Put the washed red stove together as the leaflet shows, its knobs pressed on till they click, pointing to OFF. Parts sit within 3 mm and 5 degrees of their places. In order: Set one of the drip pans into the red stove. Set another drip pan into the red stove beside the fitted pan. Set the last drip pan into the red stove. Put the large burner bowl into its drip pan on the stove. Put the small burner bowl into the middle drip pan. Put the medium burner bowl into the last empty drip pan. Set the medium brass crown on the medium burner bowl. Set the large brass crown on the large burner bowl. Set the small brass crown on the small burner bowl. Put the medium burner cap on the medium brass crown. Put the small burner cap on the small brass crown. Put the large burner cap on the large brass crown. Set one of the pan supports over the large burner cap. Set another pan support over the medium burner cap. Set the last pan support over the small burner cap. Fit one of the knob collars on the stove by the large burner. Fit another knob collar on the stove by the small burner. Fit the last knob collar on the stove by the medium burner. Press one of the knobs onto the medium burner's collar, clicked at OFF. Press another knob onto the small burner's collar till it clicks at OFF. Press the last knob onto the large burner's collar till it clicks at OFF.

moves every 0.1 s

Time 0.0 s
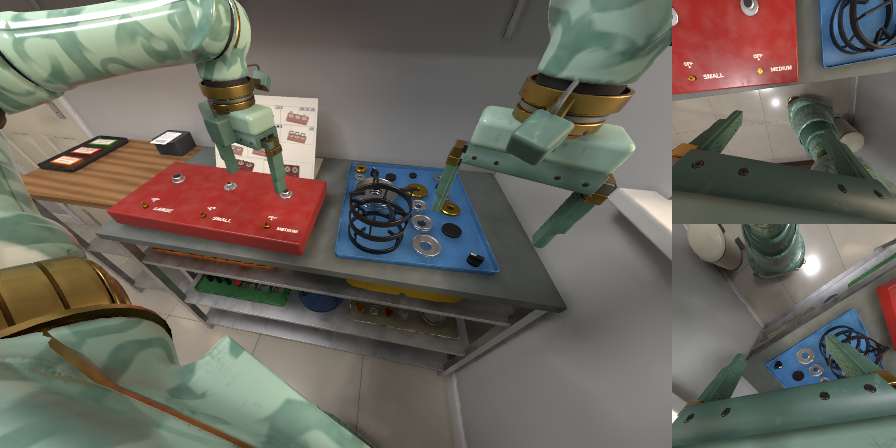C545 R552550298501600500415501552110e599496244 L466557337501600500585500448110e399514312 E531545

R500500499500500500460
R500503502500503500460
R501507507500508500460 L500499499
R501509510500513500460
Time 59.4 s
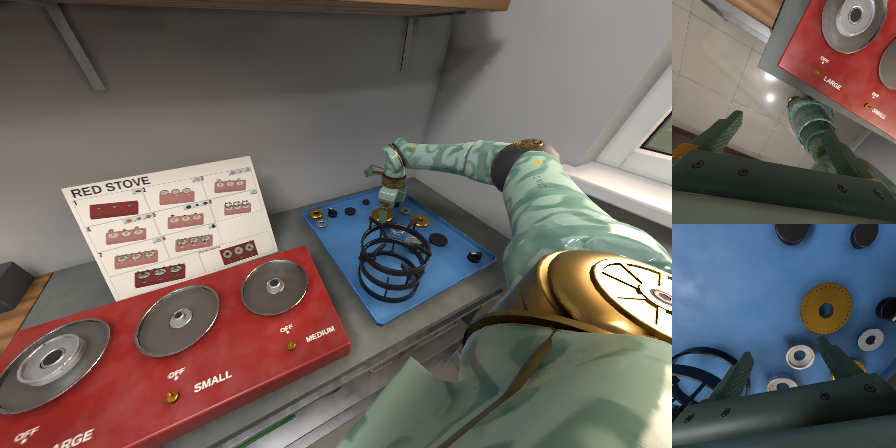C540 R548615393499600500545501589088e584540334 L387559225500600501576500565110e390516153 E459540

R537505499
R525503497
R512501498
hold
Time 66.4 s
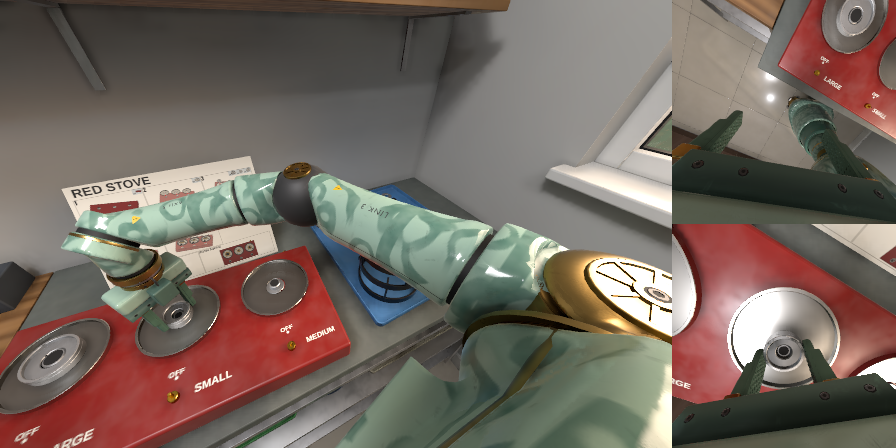C539 R421609306500600500544500590051e492542317 L387559225500600501576500565110e390516153 E459540

R501504500
hold
hold
R500501500500500500523
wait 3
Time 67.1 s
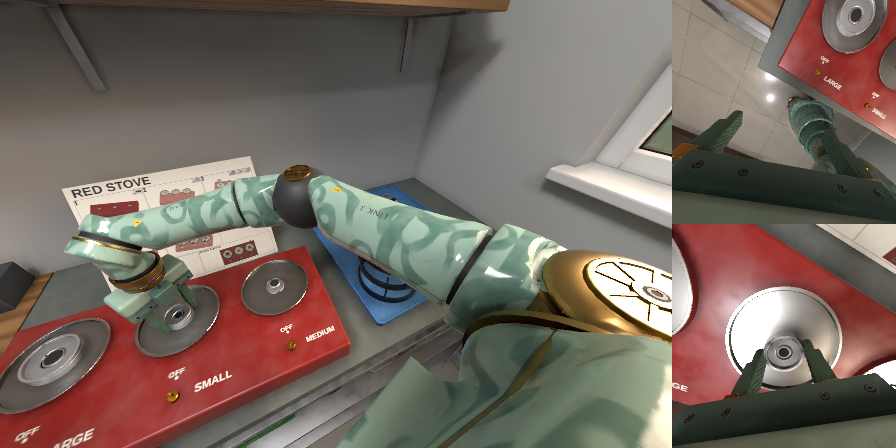C539 R421610306500600501544499590051e492543317 L387559225500600501576500565110e390516153 E459540

hold
hold
R501498500
R501490499
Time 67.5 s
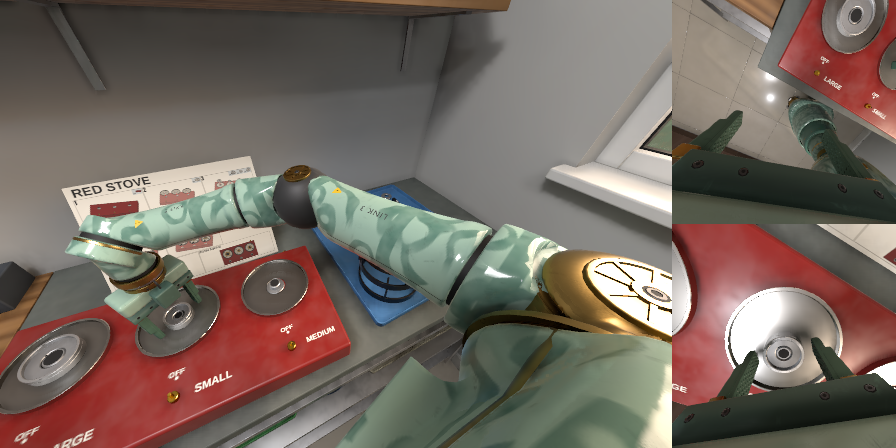C539 R422610306500600500544499590074e492543317 L387559225500600501576500565110e390516153 E459540

R502482500
R511477505
R522476512
R536481520499498500500
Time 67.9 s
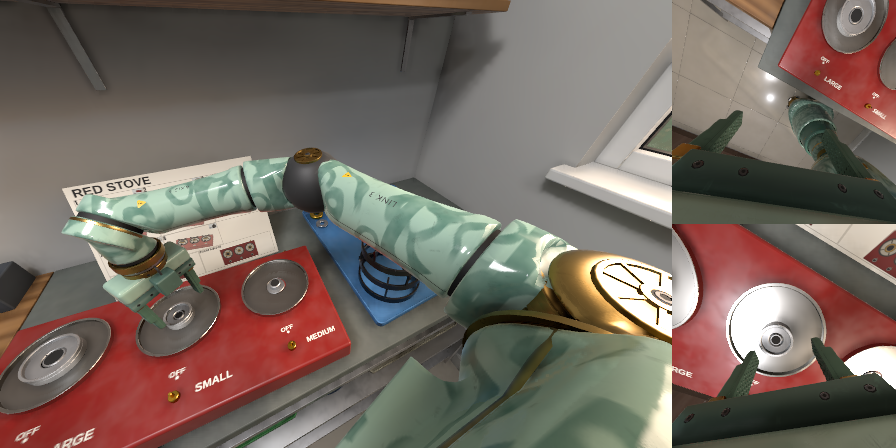C539 R426601308500600501544499590074e497537322 L387559225500600501576500565110e390516153 E459540

R546487524499497500500
R550489526500496500500
R551490527500495499500
R551490526500494499500
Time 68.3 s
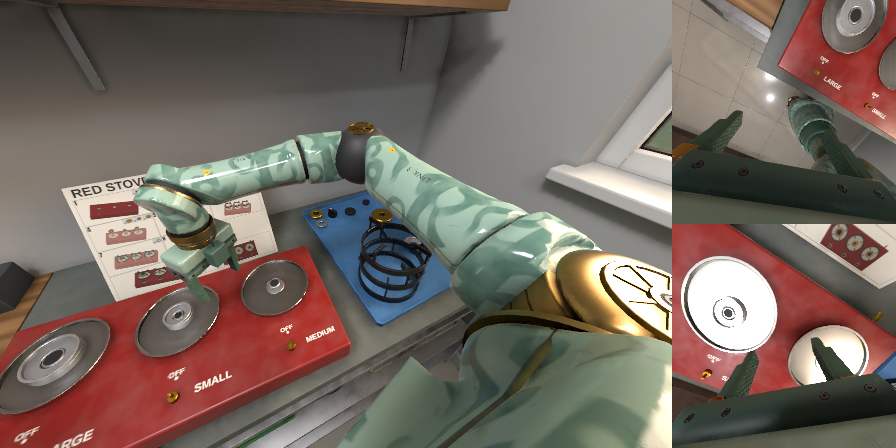C539 R446597319499600500539500592074e516533335 L387559225500600501576500565110e390516153 E459540

R552490526500494499500
R552490526500495499500
R551490526499495499500
R551490526499494499500
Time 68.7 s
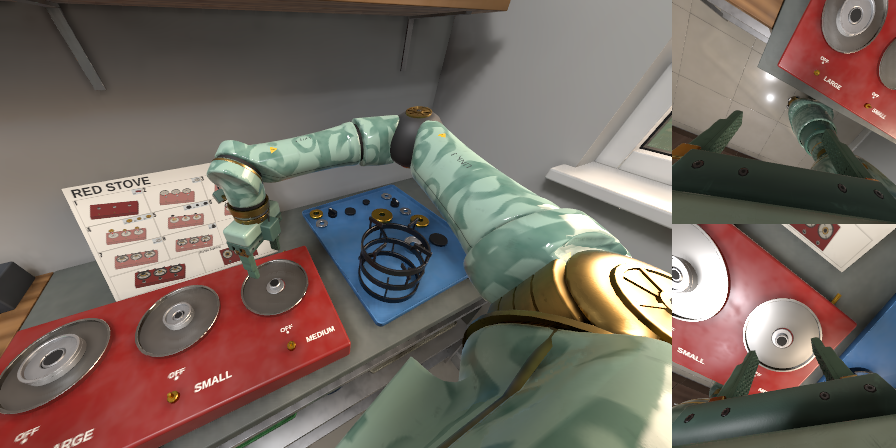C539 R467592330500600500532500595074e539529341 L387559225500600501576500565110e390516153 E459540

R552490527500494499500
R552490527500494500500
R551490528500495500500
R550491528500495499500
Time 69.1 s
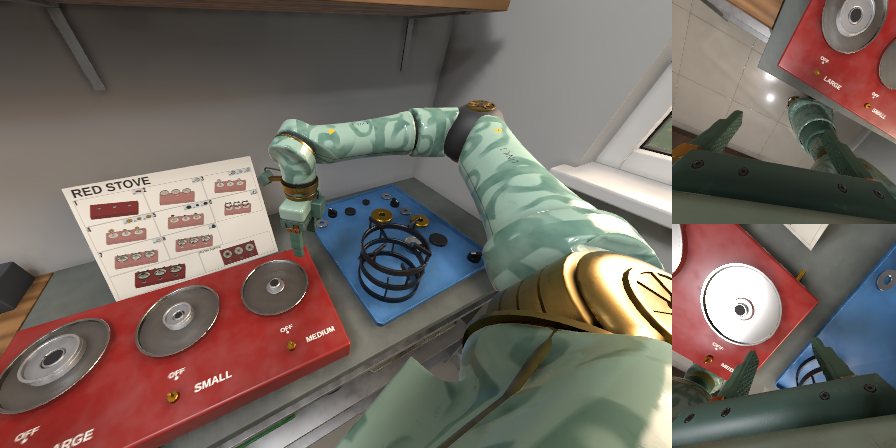C539 R489588341499600500524500597074e562527340 L387559225500600501576500565110e390516153 E459540

R551490529500494499500
R552491528500494499500
R553492527500494499500
R554495523500494499500
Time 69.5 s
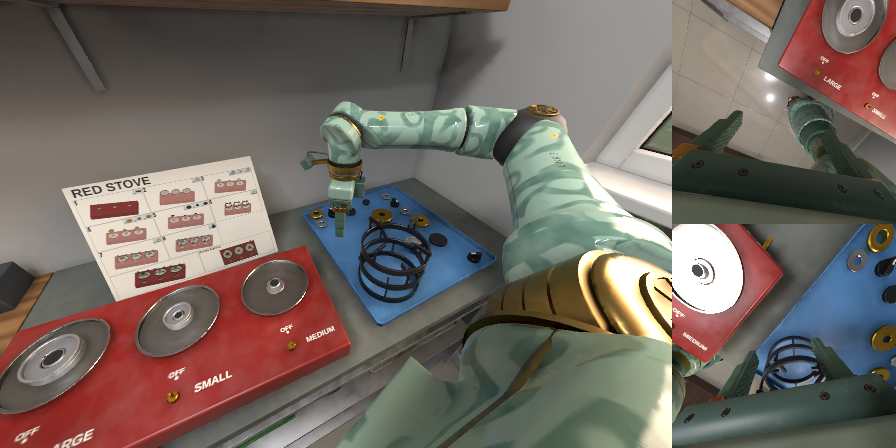C539 R510584352499600499515501599074e581528335 L387559225500600501576500565110e390516153 E459540

R555496522501495499500
R555498521501495499500
R556500521500494499500
R556501522500494499500
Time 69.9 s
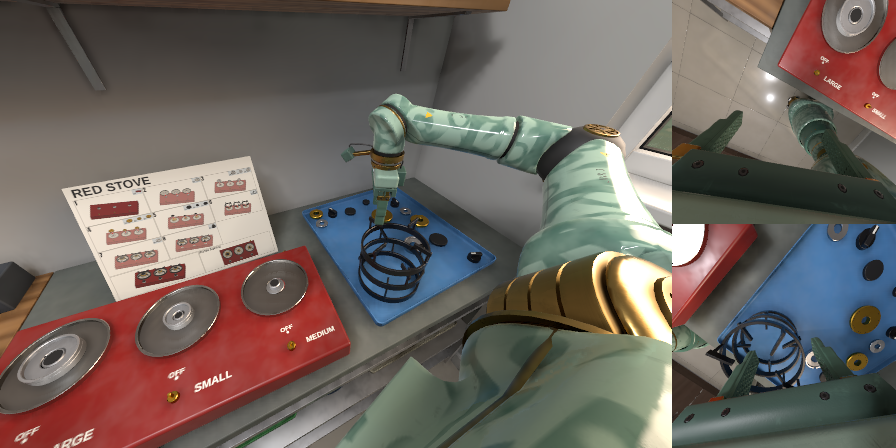C539 R533583361500600500507500600074e597533326 L387559225500600501576500565110e390516153 E459540

R555500522500495500500
R553501521500495499500
R550504519500495499500
R540512514500495499500
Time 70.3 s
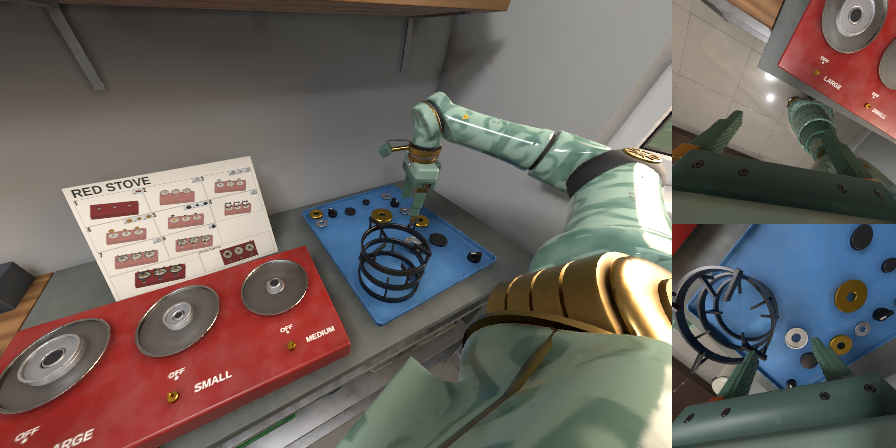C539 R555584370499600500500500600074e606539318 L387559225500600501576500565110e390516153 E459540

R528522510500496499500
R521537508501497499500
R516547506501497499500
R513552504
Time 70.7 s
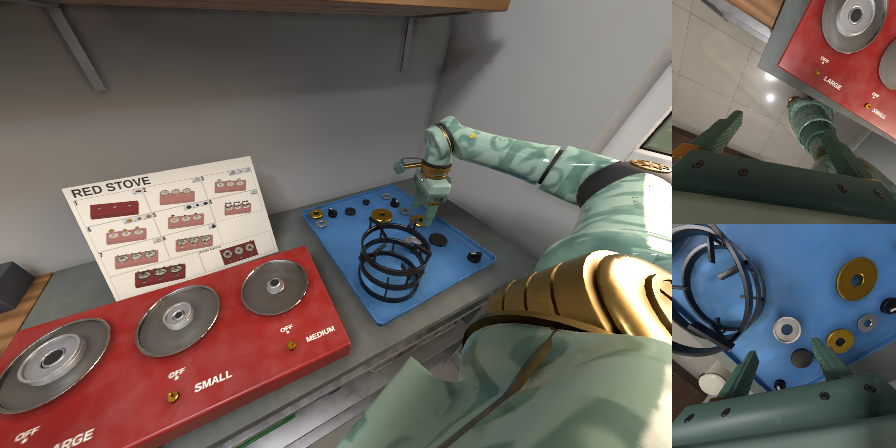C539 R565599373500600500494500600074e608541315 L387559225500600501576500565110e390516153 E459540

R509549502
R504538501
R501527500
R500513500
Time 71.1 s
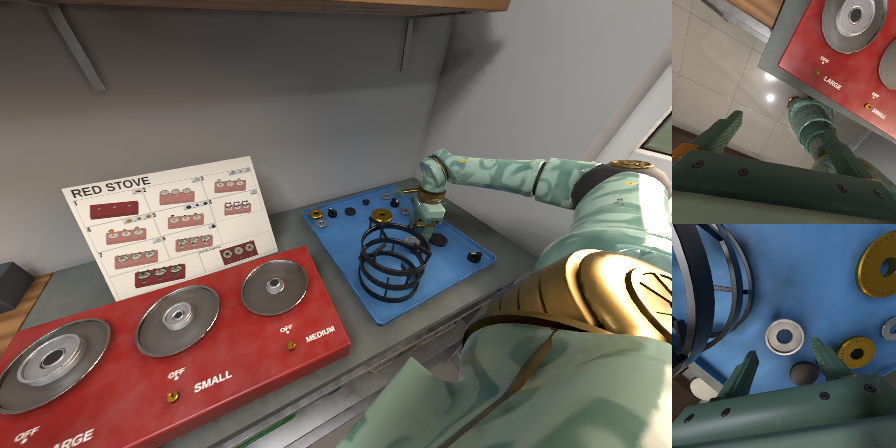C539 R567616374500600500494500600074e607541317 L387559225500600501576500565110e390516153 E459540

hold
hold
hold
R500507500
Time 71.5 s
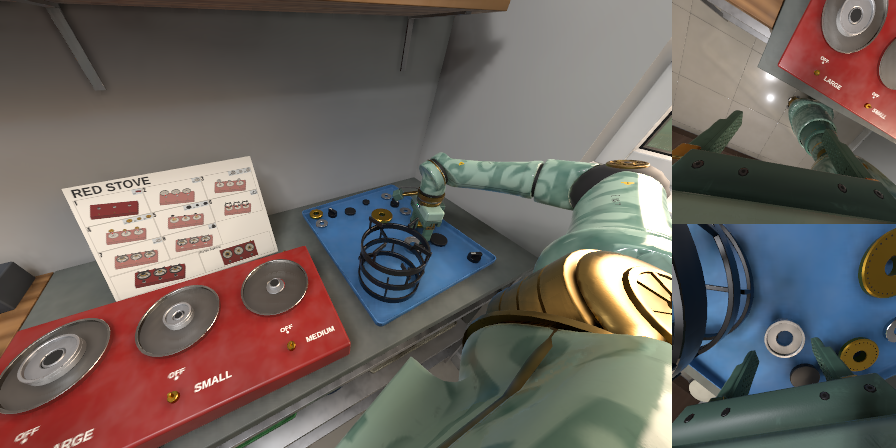C539 R567617374500600500494500600074e607541317 L387559225500600501576500565110e390516153 E459540

R500515500
R500520500
R500521500
R500517500
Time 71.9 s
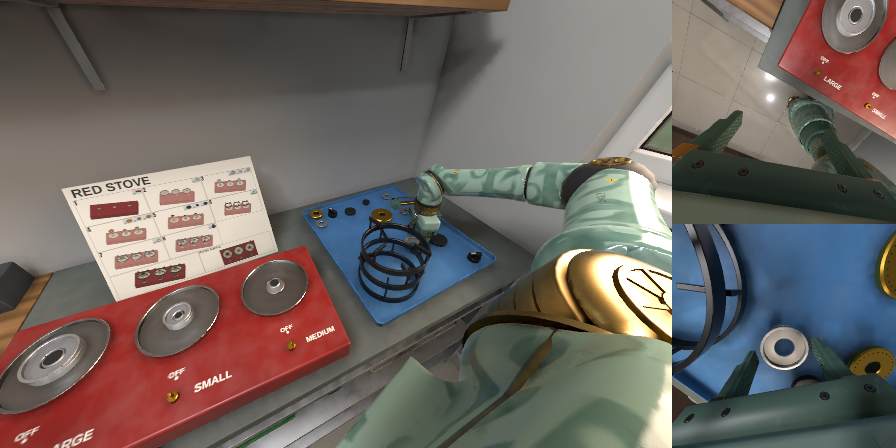C539 R567624374500600500494500600074e605541319 L387559225500600501576500565110e390516153 E459540

R501512500
hold
R500501500
hold
hold
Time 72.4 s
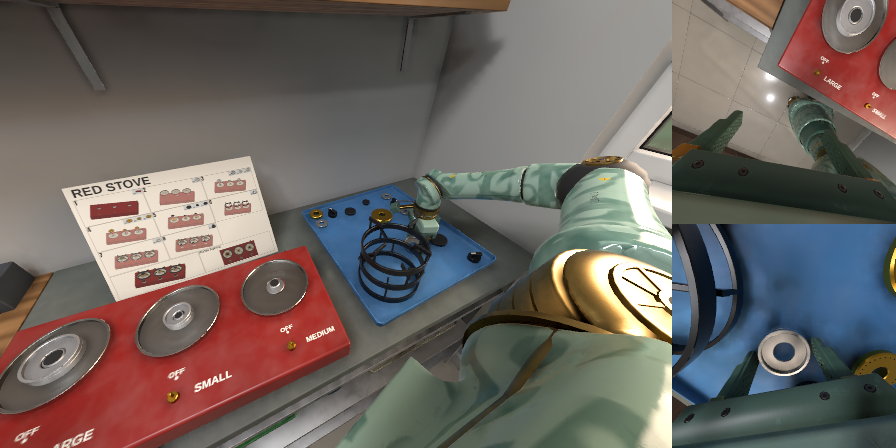C539 R567628374500600500494500600074e604541320 L387559225500600501576500565110e390516153 E459540

R500500500500500500460
R500500500500500500460
R501500499500500500460
R501500499500500500490
R500498500500500500490
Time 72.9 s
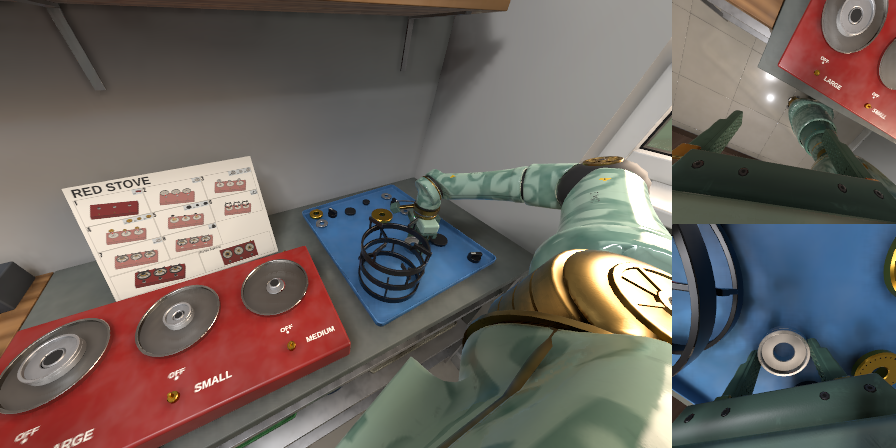C539 R567628374500600500494500600065e604542320 L387559225500600501576500565110e390516153 E459540

R500490500500500500490
R500480500
R500466499
R499454499
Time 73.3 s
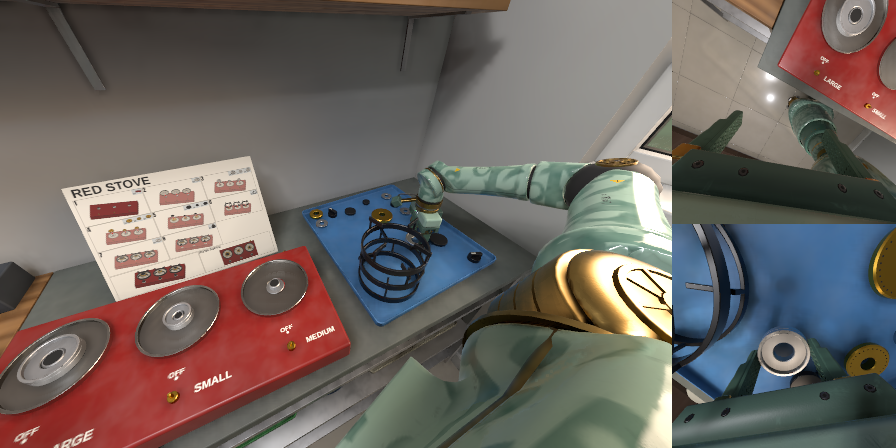C540 R567620374500600500494500600065e606541317 L387559225500600501576500565110e390516153 E459540

R497446498
R494444497
R489443496
R485447495
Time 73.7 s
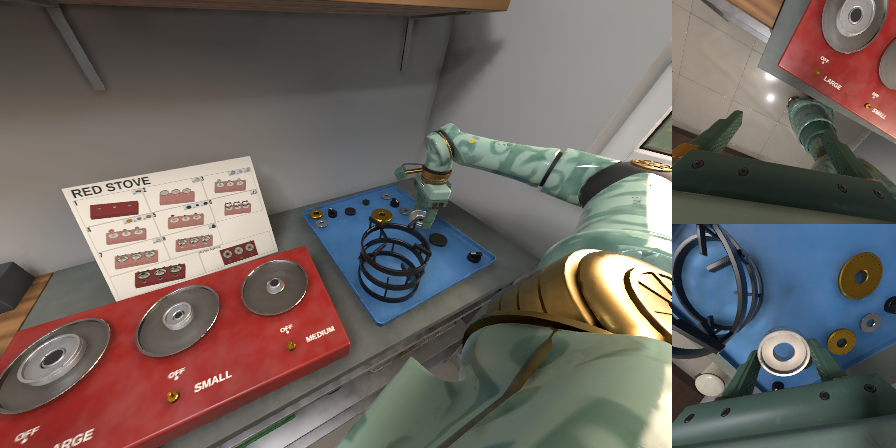C539 R565597373500600500494500600065e609540315 L387559225500600501576500565110e390516153 E459540

R483455494
R483467493
R475481490
R464491487
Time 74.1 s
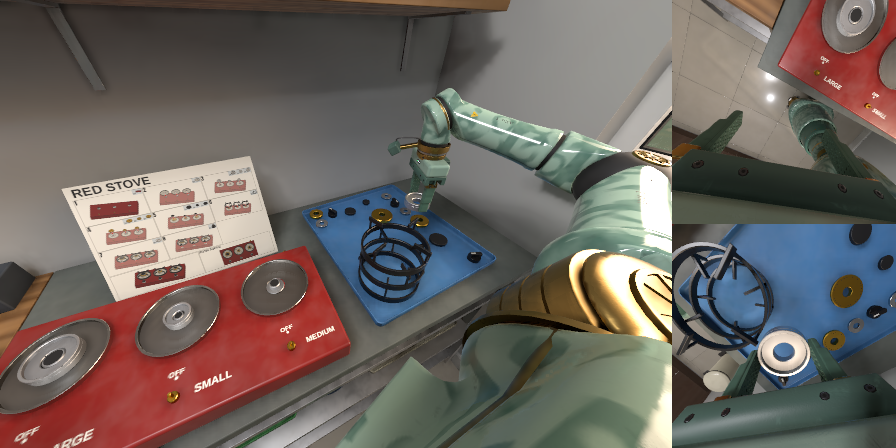C539 R556582370500600500494500600065e606538318 L387559225500600501576500565110e390516153 E459540

R454497483
R449499480500500501500
R446499478
R446499478e472489520 Le500500501
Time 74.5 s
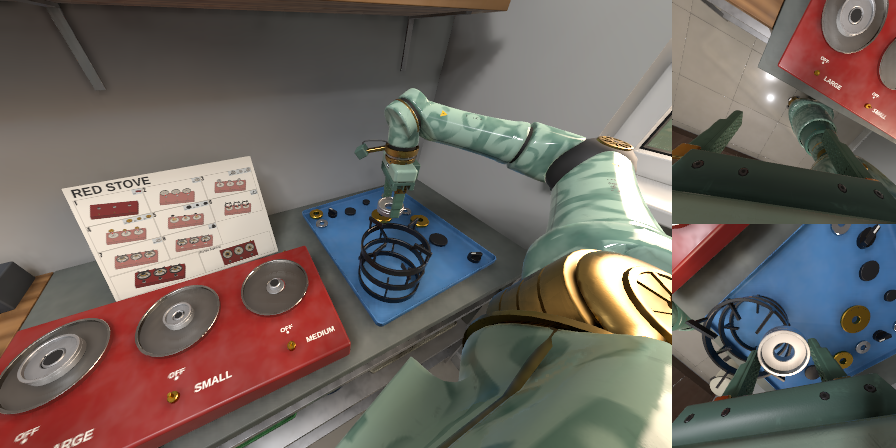C539 R535582362500600500494500600065e598535325 L387559225500600501576500565110e390516153 E459540

R446500479e468487521
R445499480
R445502478
R448506477
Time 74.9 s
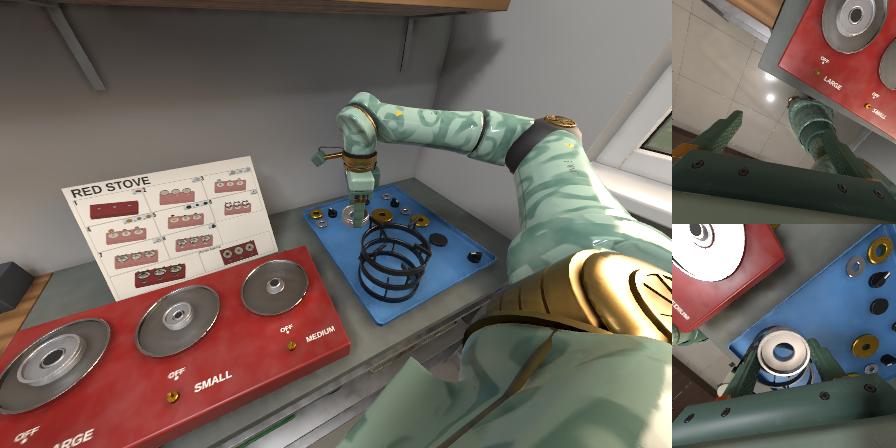C539 R513582353501600500494500600065e583531334 L387559225500600501576500565110e390516153 E459540

R450513475
R453519473
R455523470
R458524469
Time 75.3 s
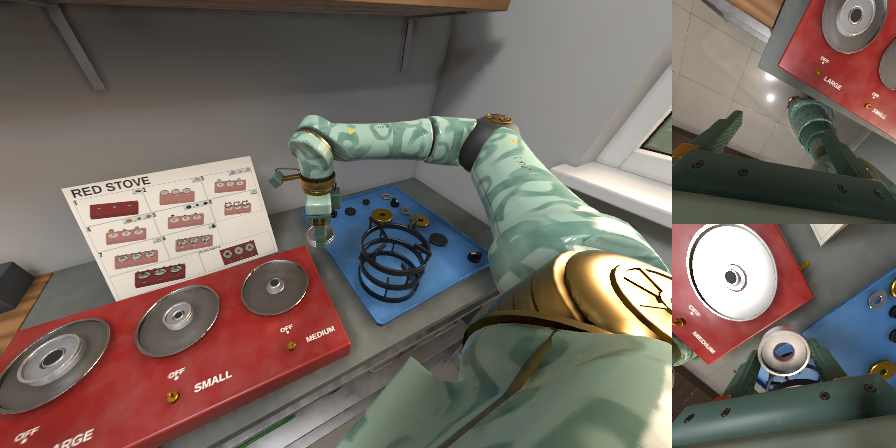C539 R492589342500600500494500600065e565533340 L387559225500600501576500565110e390516153 E459540

R463523467
R469520468
R480516473
R491511479
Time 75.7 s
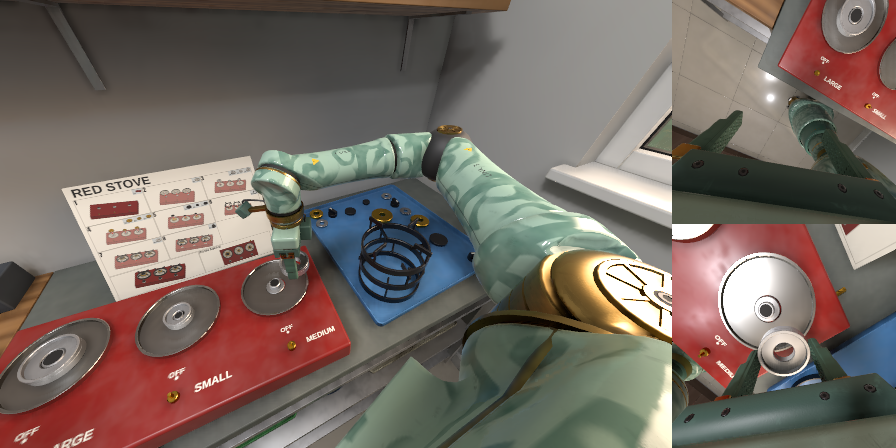C539 R479598329500600500494500600065e551538342 L387559225500600501576500565110e390516153 E459540

R497505488
R500501496
hold
hold
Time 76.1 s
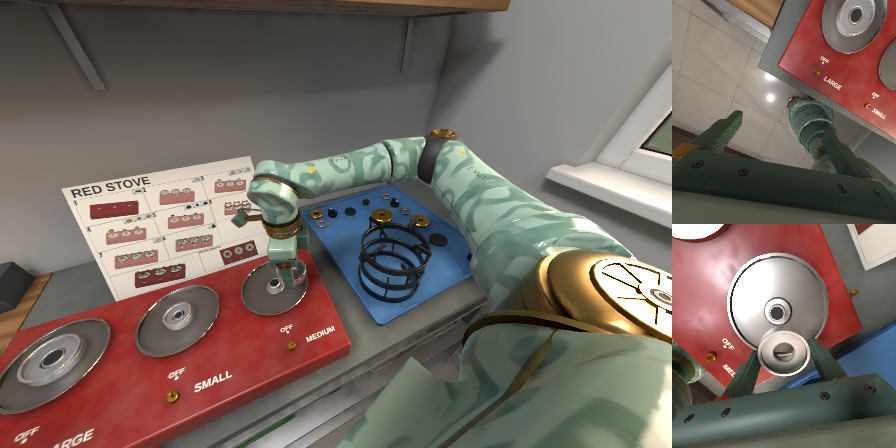C539 R479600326500600500494500600065e549539342 L387559225500600501576500565110e390516153 E459540

R493499499
R484500499
R476502498
R474505498
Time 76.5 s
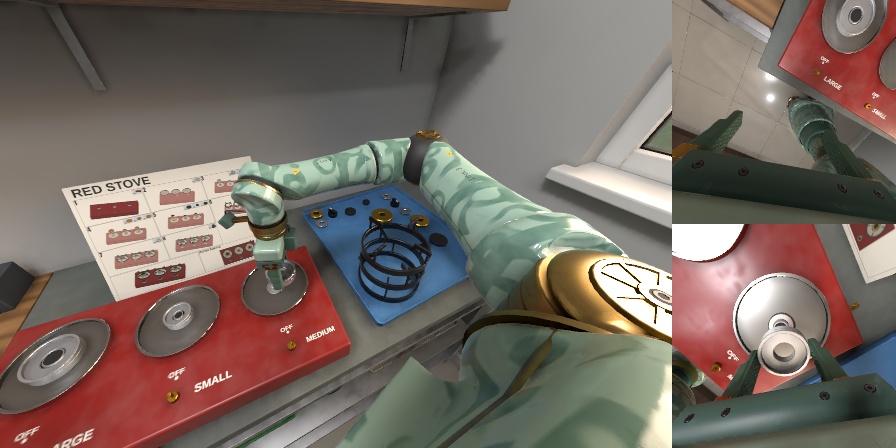C539 R471601326500600500494500600065e543539342 L387559225500600501576500565110e390516153 E459540

R481512498
R491517499
R498517499
R501512500
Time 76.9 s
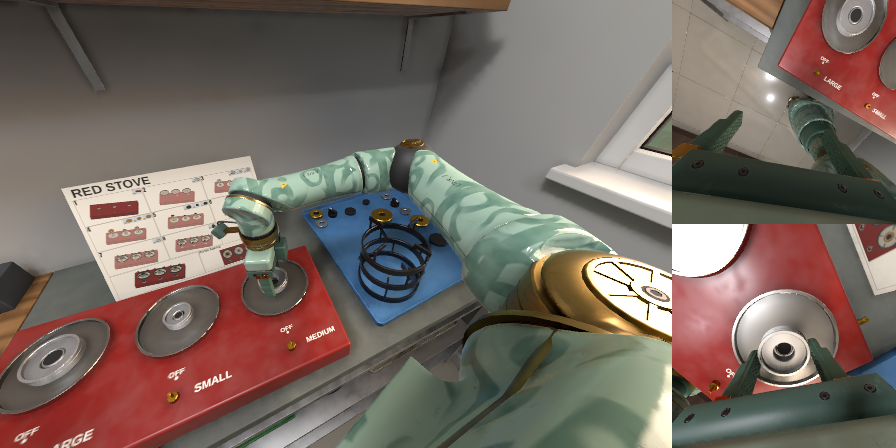C540 R467607325500600500494500600065e538543341 L387559225500600501576500565110e390516153 E459540

R501510500
R500508500
R500505500
hold
hold
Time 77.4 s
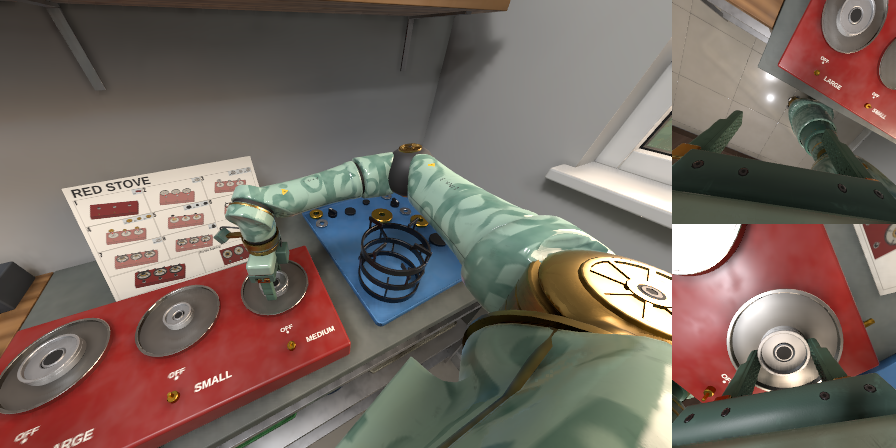C539 R467610325500600500494500600065e538544341 L387559225500600501576500565110e390516153 E459540

R501501499500500500510
R501501499500500500509
hold
R500499500
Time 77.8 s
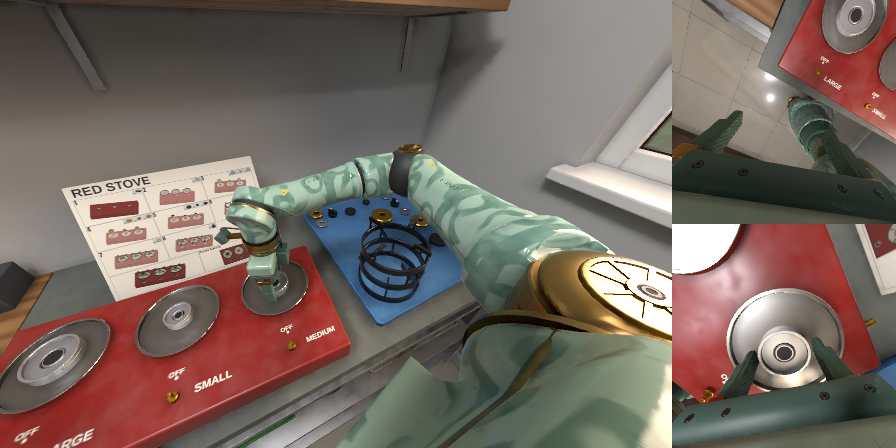C539 R467610325500600500494500600074e538545341 L387559225500600501576500565110e390516153 E459540

R500494500
R500485500
R504480505
R510479515
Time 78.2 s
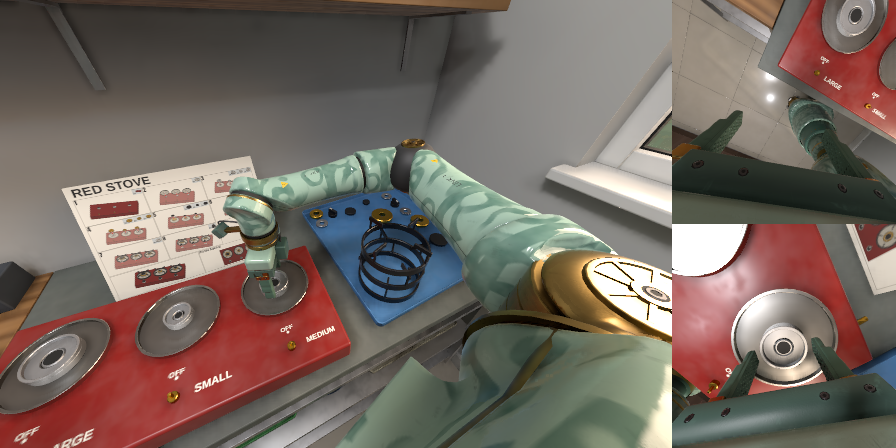C539 R468605326500600500494500600074e539542341 L387559225500600501576500565110e390516153 E459540

R518484526
R526492538
R532498545
R535499546
